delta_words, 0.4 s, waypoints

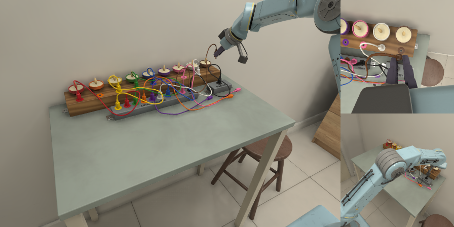R 200 312 837, -39 81 44, 70 -6 72, 11. Base. Camera 1244, 1 60 80, 100 -2 0

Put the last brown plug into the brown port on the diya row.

R left 6 down 37 away 16 cw 4 tipleft 5 close 11 B500500500
